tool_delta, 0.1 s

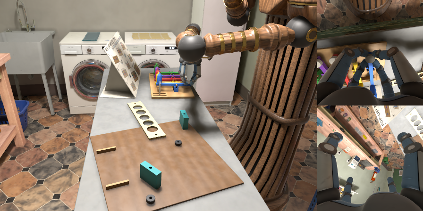R -201 -3 1273, -55 82 -17, 26 -3 -97, 195, tips 0 -110 179, 109 0 179, 0 109 179, -109 0 179. L 187 537 1331, -2 99 -13, 72 -8 -69, 24, tips 0 22 177, 22 1 178, 0 -22 177, -22 0 177. Base. Camera 611, 1 46 89, 100 -3 0

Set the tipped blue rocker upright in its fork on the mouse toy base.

R500500500m500500500r500500500 L500499506501500500485t500489494i482500490m500517490r516500491 B500500500
